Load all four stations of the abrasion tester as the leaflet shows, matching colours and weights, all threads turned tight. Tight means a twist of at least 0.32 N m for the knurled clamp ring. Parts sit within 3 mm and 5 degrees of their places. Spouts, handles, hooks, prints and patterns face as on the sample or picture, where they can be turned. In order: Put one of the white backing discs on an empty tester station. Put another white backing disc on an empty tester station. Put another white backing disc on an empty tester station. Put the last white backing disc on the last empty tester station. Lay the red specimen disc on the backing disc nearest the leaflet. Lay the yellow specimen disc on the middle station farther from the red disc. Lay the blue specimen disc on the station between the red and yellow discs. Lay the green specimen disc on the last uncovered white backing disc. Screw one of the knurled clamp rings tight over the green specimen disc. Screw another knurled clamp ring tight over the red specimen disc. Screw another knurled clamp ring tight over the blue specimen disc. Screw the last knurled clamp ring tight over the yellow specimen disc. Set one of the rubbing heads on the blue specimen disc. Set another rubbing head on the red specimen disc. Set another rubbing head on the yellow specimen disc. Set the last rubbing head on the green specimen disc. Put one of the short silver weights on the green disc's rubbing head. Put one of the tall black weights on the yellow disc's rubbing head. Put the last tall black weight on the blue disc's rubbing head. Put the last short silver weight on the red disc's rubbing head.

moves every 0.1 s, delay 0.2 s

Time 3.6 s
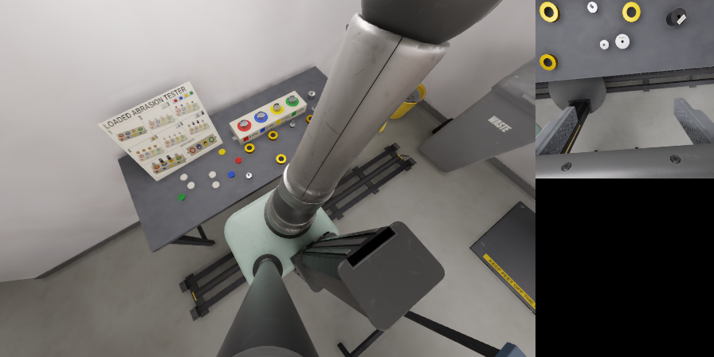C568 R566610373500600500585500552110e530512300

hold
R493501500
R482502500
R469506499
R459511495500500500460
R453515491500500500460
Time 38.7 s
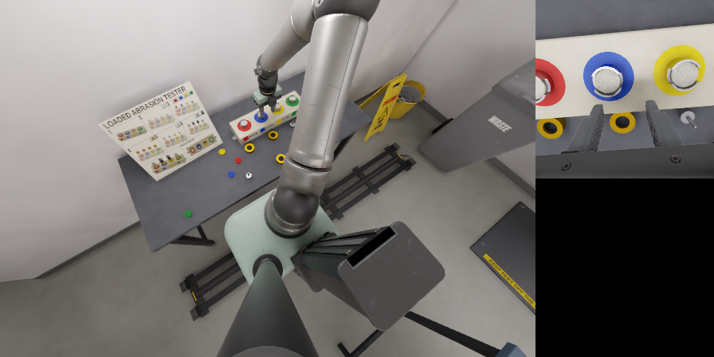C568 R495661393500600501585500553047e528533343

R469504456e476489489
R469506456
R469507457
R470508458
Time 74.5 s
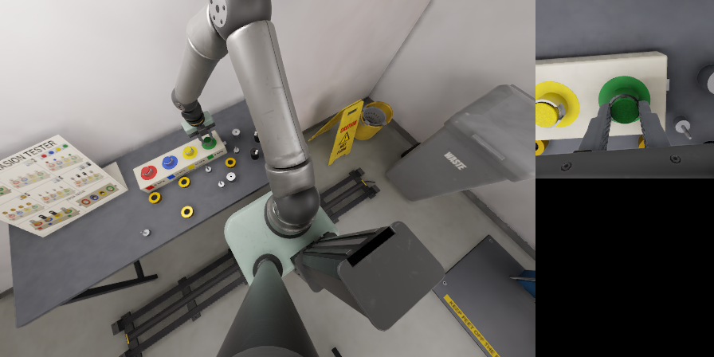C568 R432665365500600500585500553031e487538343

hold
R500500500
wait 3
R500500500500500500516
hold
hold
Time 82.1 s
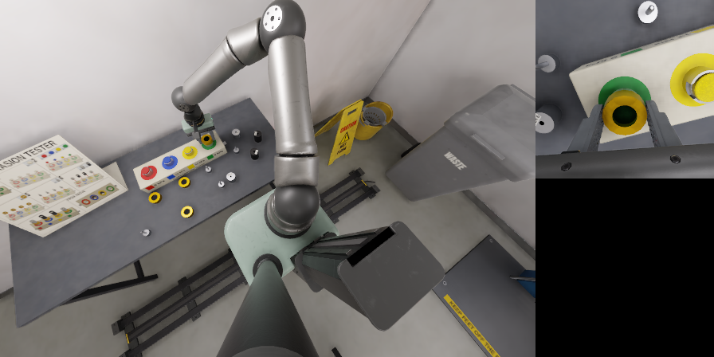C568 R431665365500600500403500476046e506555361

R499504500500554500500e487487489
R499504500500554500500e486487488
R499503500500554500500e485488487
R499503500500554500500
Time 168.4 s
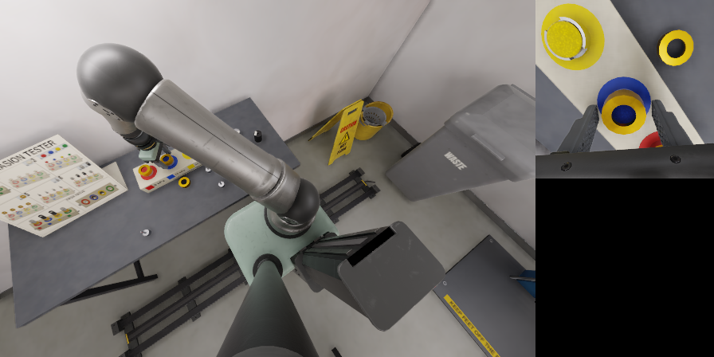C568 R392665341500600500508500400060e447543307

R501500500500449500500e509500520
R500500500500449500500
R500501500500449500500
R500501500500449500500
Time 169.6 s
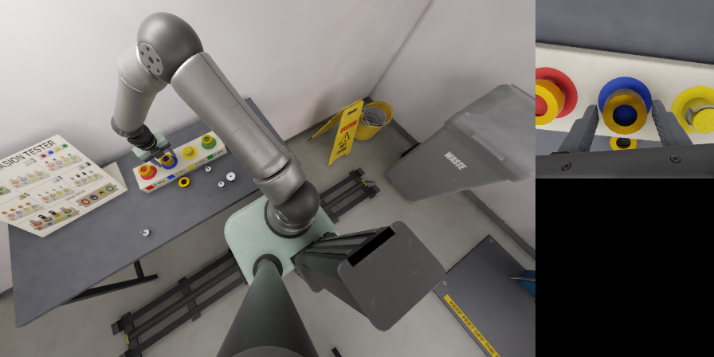C568 R392665341500600500566500575060e458546330

R500500500500449500500
R500500500500449500500
R500500500500449500500e508511518
R500500500500449500500
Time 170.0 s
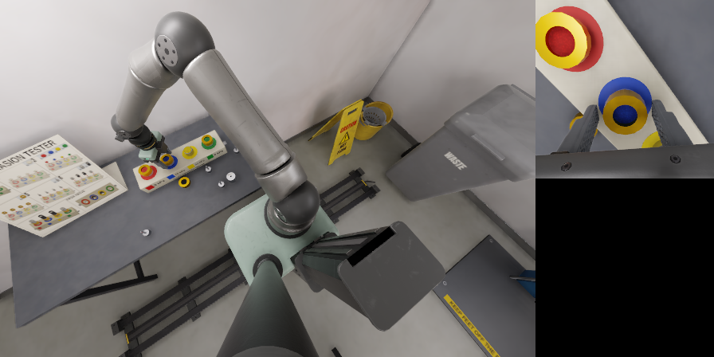C568 R392665341500600500483500599060e462550338

R500501500500451500500
R500500500500458500500
R500500500500469500500
R500500500500483500500
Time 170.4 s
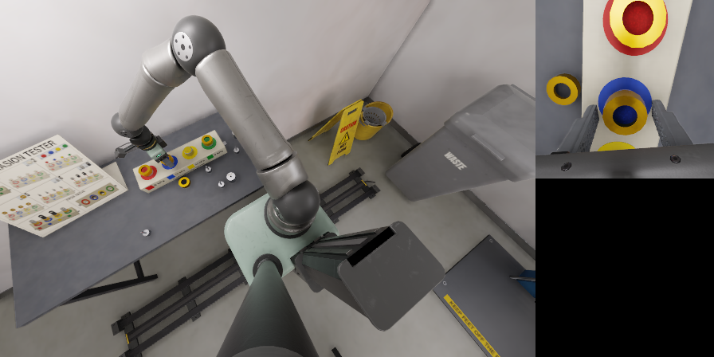C568 R392665341500600500422500563060e466555345

hold
hold
R500500500501501500475
hold
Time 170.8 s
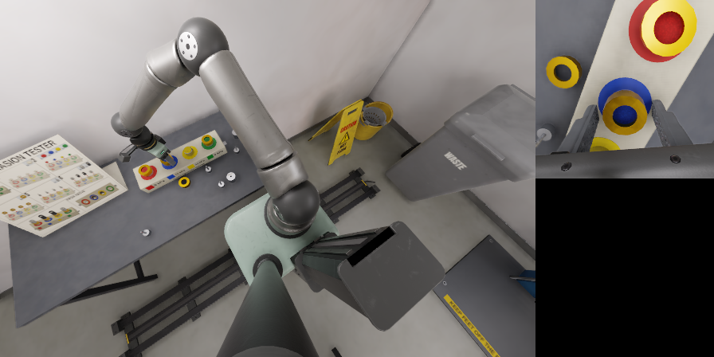C568 R392665341500600500413500550060e466556346

R500500500500500500500
hold
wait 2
R500500500500512500500
R500500500500525500500e498496496
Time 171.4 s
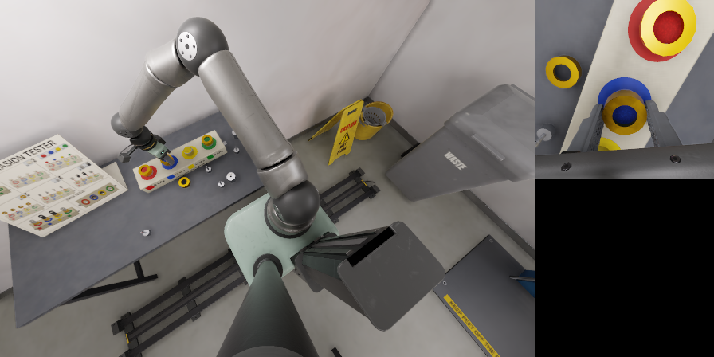C568 R392665341500600500414500550046e466555345

R500500500500537500500
R500500500500546500500
R500500500500549500500
R500500500500550500500
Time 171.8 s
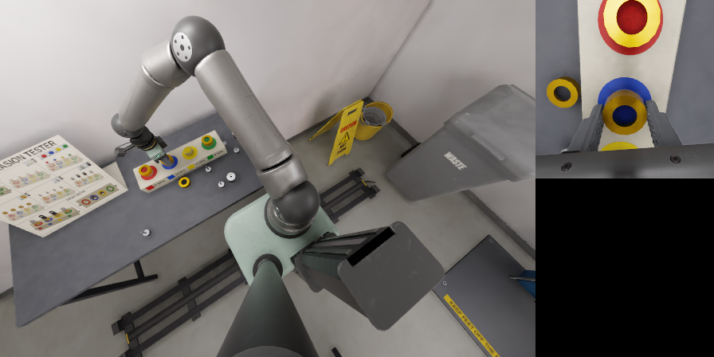C568 R392666341500600500451500587046e464553342

R500500500500550500500
R500500500500550500500e493493486
R500500500500550500500
R500500500500550500500
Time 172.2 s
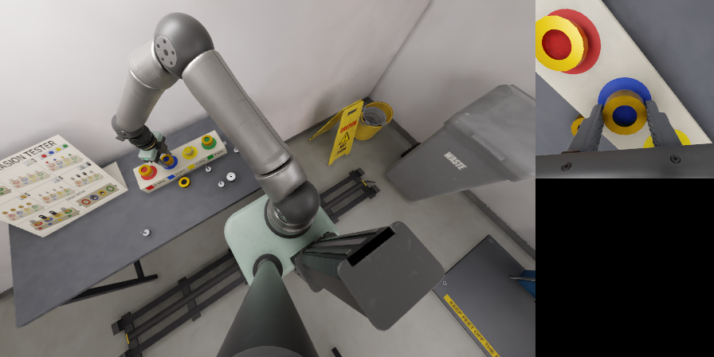C568 R392666341500600500526500597046e461549335

R500500500500550500500
R500500499500550500500
R500500499500550500500
R500500499500550500500
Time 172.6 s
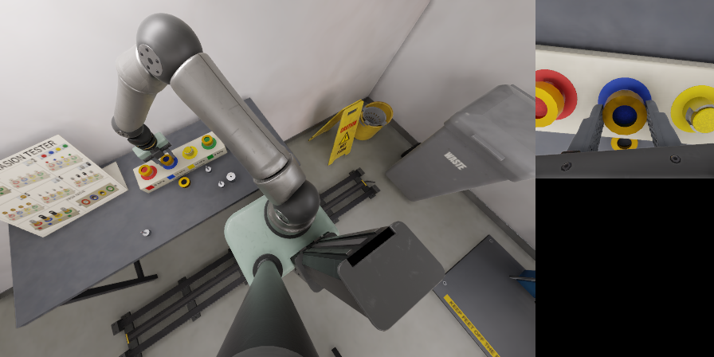C568 R392666341500600500586500552046e457546327

R500500499500550500500e493497486
R500500499500550500500
R500500499500550500500
R500499499500548500500
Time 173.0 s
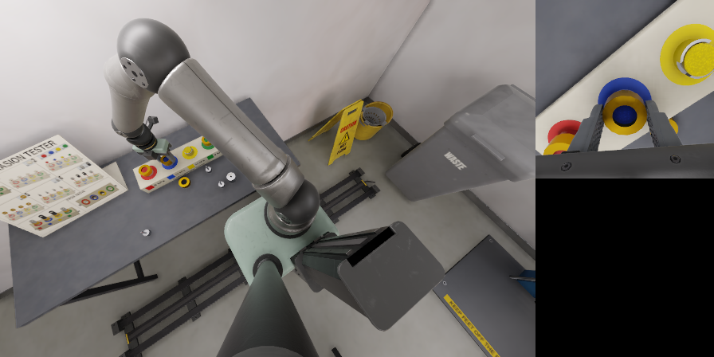C568 R392666341500600500599500487046e454544322

R500499499500540500500
R500499499500532500500
R500499499500527500500
R500499499500522500500
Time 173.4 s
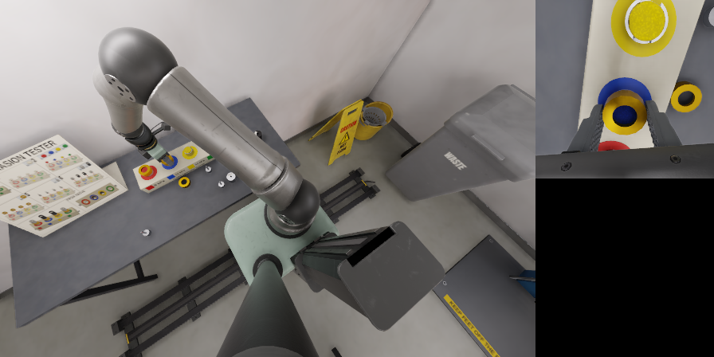C568 R392666341500600500566500425046e450543314

R500499499500516500500
R500499499500511500500
R500499499500508500500
R500499499500508500500
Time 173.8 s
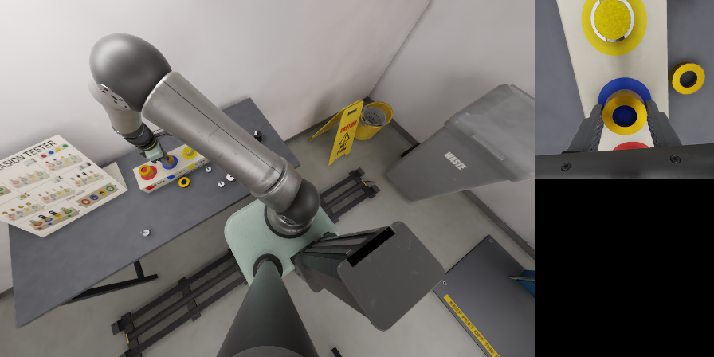C568 R392666341500600500547500411046e449543311

R500499499500509500500
R500500500500500500500
hold
hold
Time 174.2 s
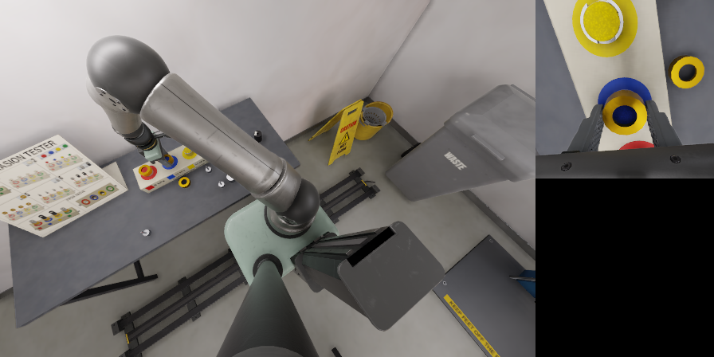C568 R392666341500600500541500409046e449543311

hold
hold
R500500500500499500514
hold
R500498500
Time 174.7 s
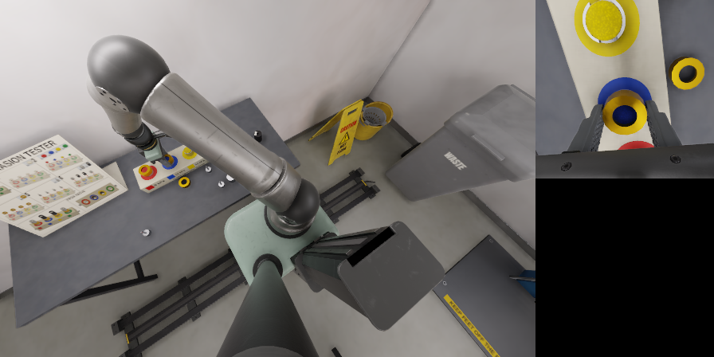C568 R392666341500600500542500409060e449543311

R501490499500498500500
R503483497500495500500
R506484492500483500500
R509489487500469500500
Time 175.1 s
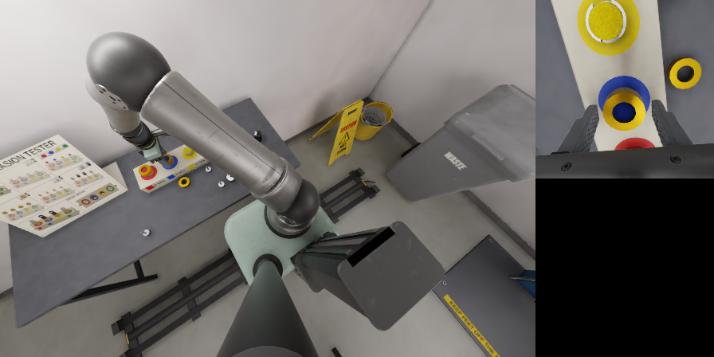C568 R392663340500600500544500410060e450542311

R512493485500460499500
R513496483500457499500
R513499483500456500500
R513501483500455500500
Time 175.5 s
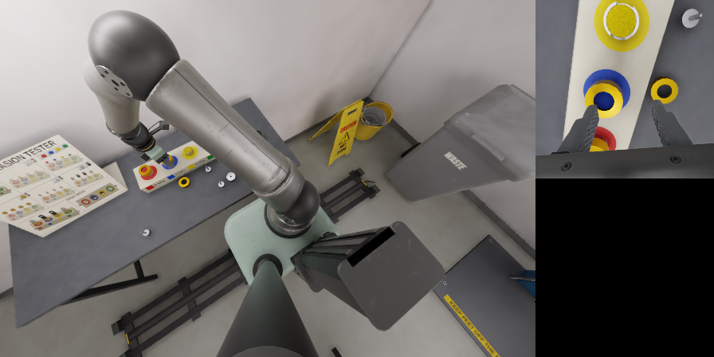C568 R397658334500600500586500449060e457535311

R512504483500455500500
R512508484500456499500e508499512
R511512486500456499500e505503514
R509514489499457500500e502505513
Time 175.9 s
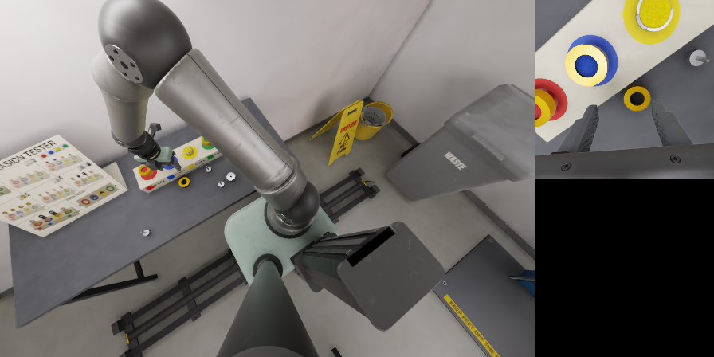C568 R402660327500600501600500507060e460533313

R506515491499461500500e499507512
R504514494500467500500e497508511
R502512497500475500500
R501510498500482500500
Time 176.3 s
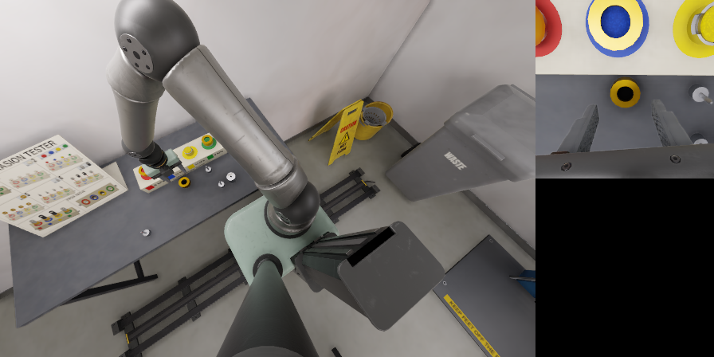C568 R405666322500600500573500569060e461536320

R501508499500488500500
R501507499500492500500
R501506500500496500500
R500505500500498500500
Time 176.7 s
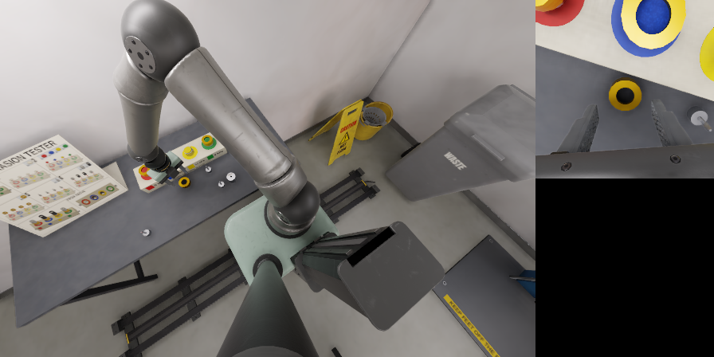C568 R406670322500600500557500582060e460538322

hold
hold
hold
R500510500
R500520500
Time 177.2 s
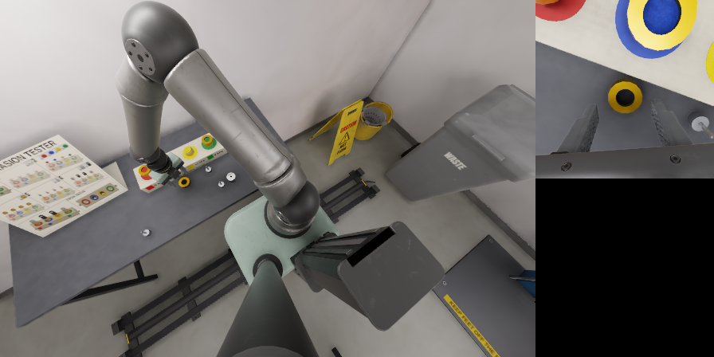C568 R406672322500600500555500584060e459540322

R500522500
R500518501
R500514501
R500510500500501500500
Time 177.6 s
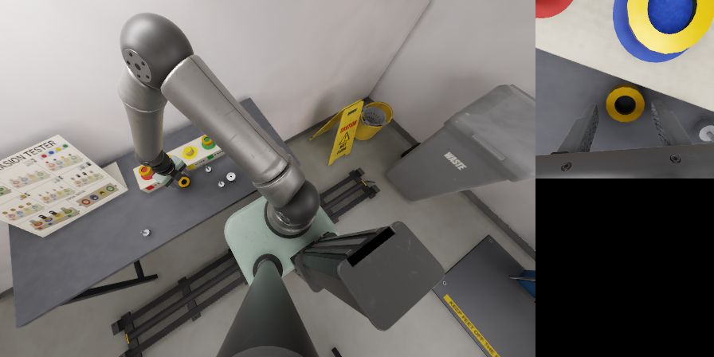C568 R406679321500600500555500584060e454545323

R500506500
R500505500500500500475
hold
hold
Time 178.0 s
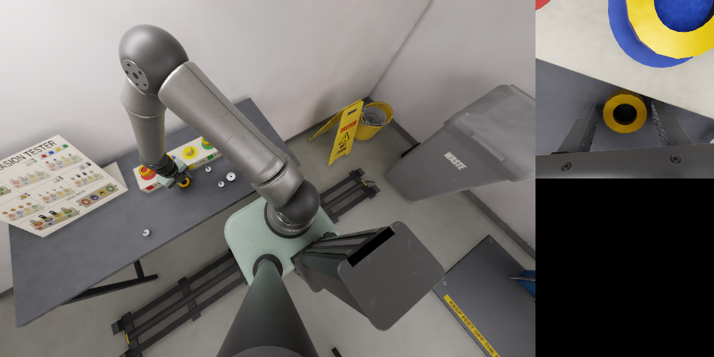C568 R406683322500600500556500583059e452547323

hold
R500499500
R500489500
R500477500500498500500
R500469501500487500500
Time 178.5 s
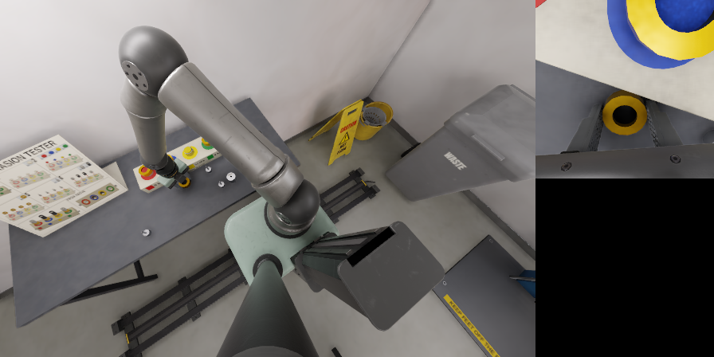C568 R406683322500600500555500583047e452547323

R500466504500474500500
R501471507500463500500
R502479509500456500500e523497521
R502484512500453500500
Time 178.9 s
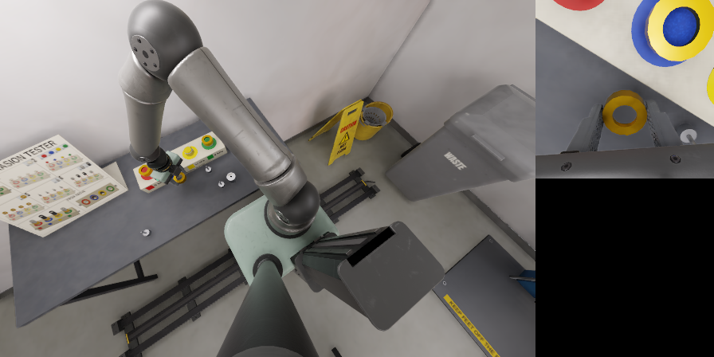C568 R406668323500600500522500598047e463539326

R502485515500453500500
R503487516500453500500
R503490517500452500500
R503492518500452500500
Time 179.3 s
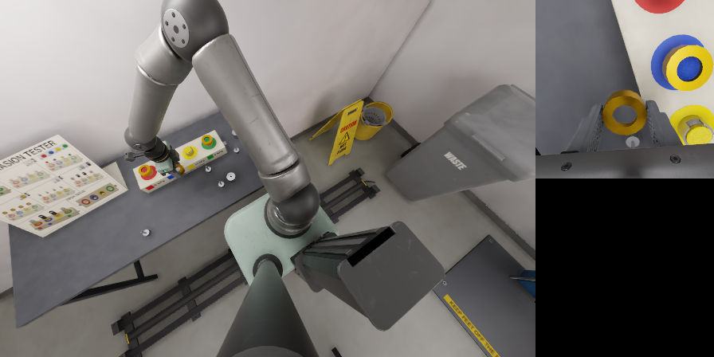C568 R407662329500600500452500588047e472540336

R503493519500453500500
R504494520500453500500e518513523
R504496520500453500500e518515523
R503498520500452500500e516516522
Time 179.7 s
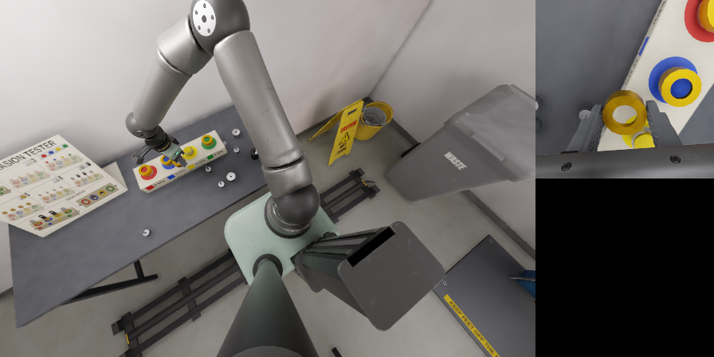C568 R408659337500600500409500542047e478543343

R503499519500453500500e515516520
R503500519500457500500e514516518
R503501517500461500500
R503502513500469500500
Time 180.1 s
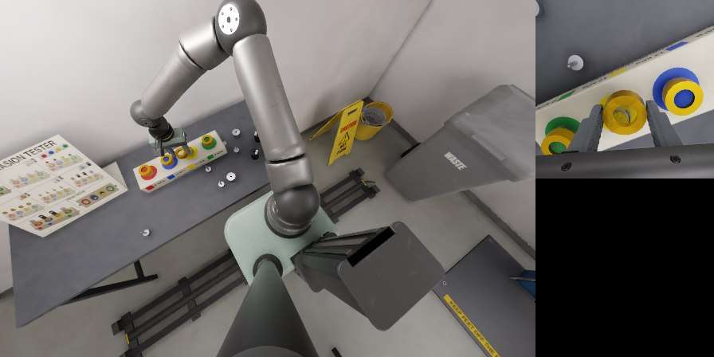C568 R410658345500600500404500472047e485550353

R502502510500478501500
R502503508500486501500
R501504507500491500500
R500504505501494500500
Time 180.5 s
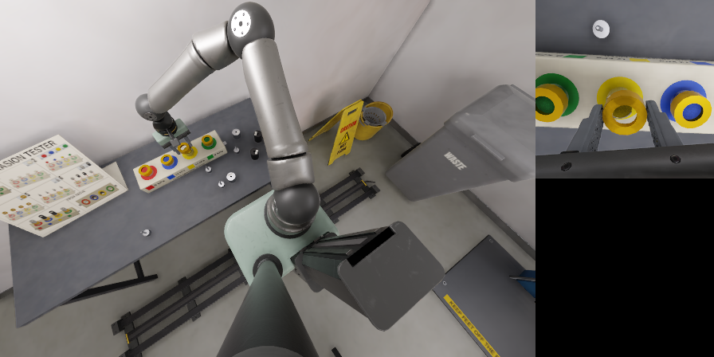C568 R411659351500600499425499434047e490556359

R500504503
R501502501500499500500
hold
hold
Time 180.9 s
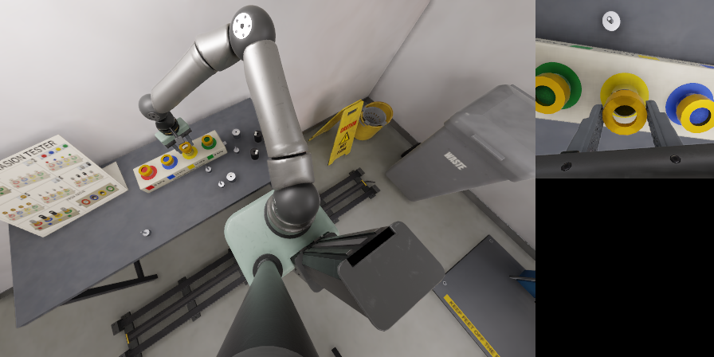C568 R412661353500600500429500429047e490558359

hold
R500503499
R500506499
R500508500
R500508500
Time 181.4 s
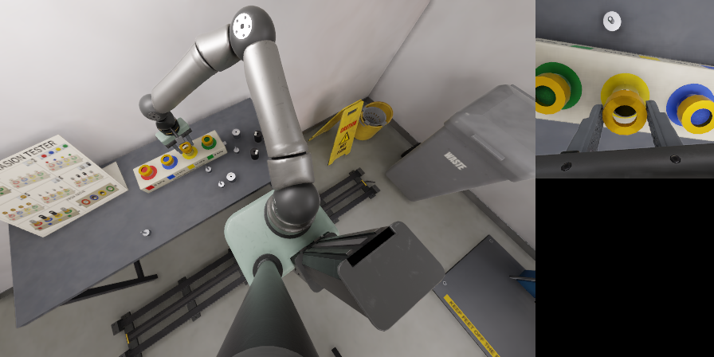C568 R412662353500600500429500429047e490558360

R500507500
R500505500
hold
hold
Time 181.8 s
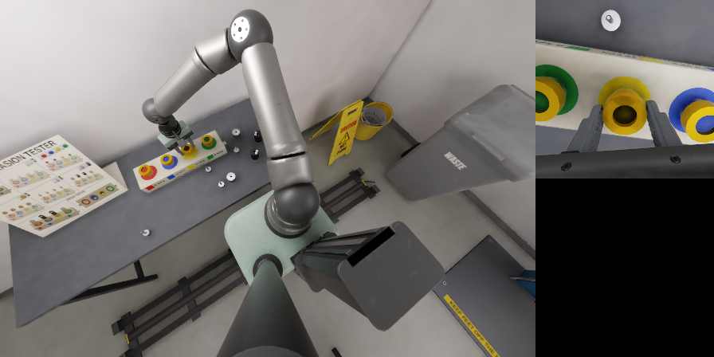C568 R412665353500600500429500429047e489559360

R500504500500513500500
R500504500500528500500e496497497
R500504500500540500500
R500504500500549500500
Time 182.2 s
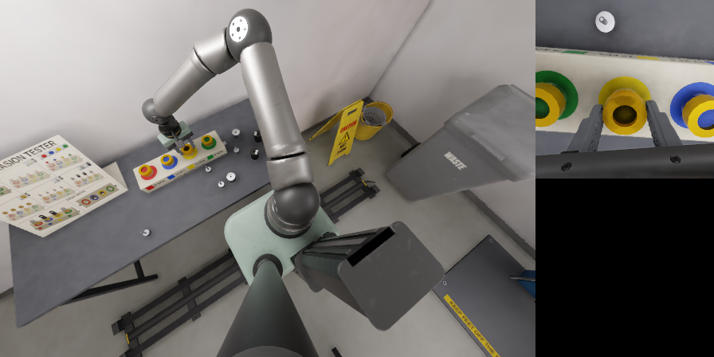C568 R411665353500600500417500445047e488558359

R500503500500554500500
R500503500500555500500
R500503500500555500500e490489487
R500503500500555500500
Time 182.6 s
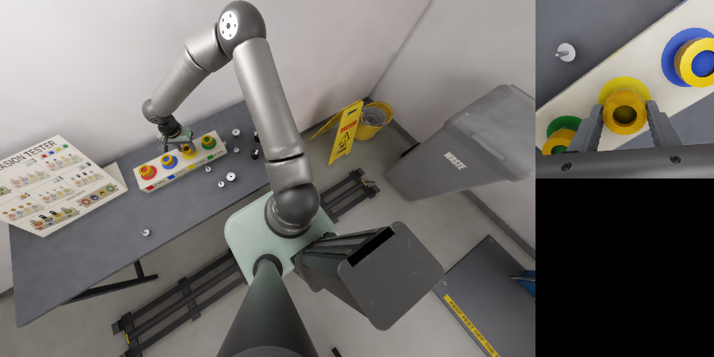C568 R411665353500600500400500509047e485554355

R500503500500555500500
R500503500500555500500
R500503500500555500500
R500503500500555500500
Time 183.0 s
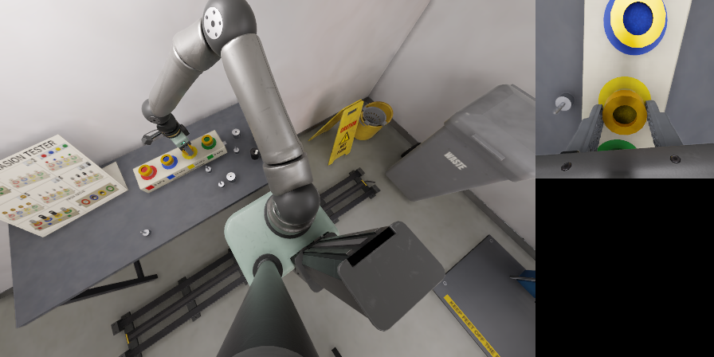C568 R411665353500600500448500585047e479546347

R500503500500555500500e489492486
R500503500500555500500
R500503500500555500500
R500503500500555500500
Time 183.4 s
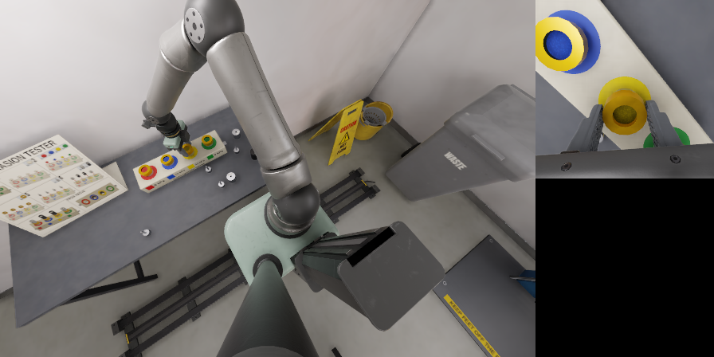C568 R411665353500600500518500598047e475543342

R500503500500555500500
R500503500500555500500
R500503499500555500500
R500503499500555500500e489497485
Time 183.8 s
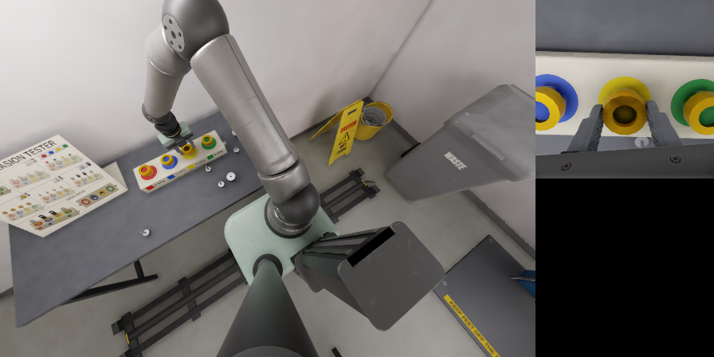C568 R411665353500600500590500544047e469539332

R500503499500555500500
R500503500500555500500
R500503499500555500500
R500503499500555500500
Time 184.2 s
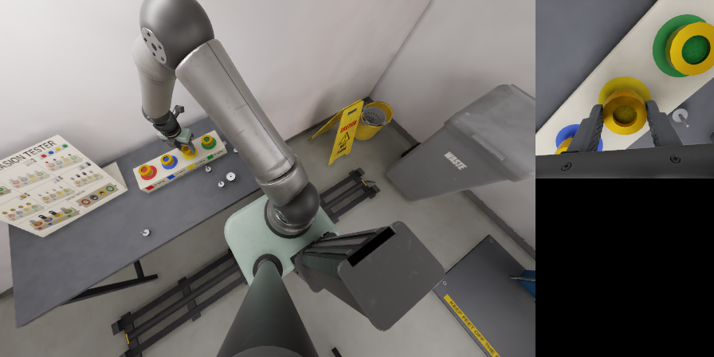C568 R411665353500600500596500473047e465538327

R500503499500555500500
R500503499500555500500
R500502499500554500500e489502486
R500502499500553500500
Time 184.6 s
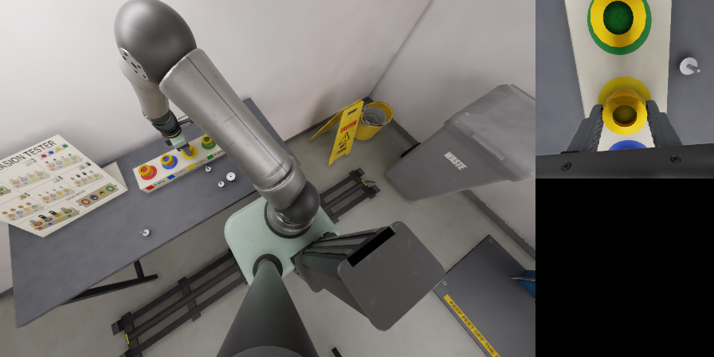C568 R411665353500600500536500407047e458537317

R500502500500545500500
R500503500500533500513
R500503500500518500500
hold
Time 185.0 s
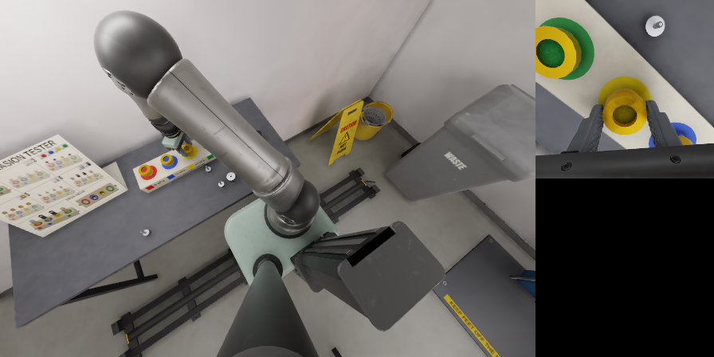C568 R412665353500600500471500404058e454538312

R500500500500501500500
hold
hold
R500500500500488500500
R500500500500473500500
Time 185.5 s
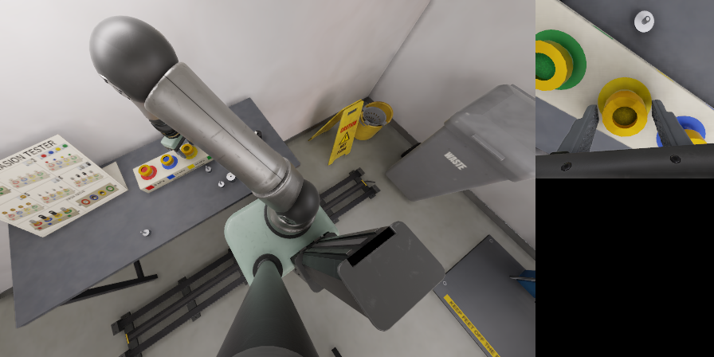C568 R412666353500600500466500406060e454538311

R500500500500460500500
R500500500500451500500
R500500500500447500500e513498518
R500500500500446500500
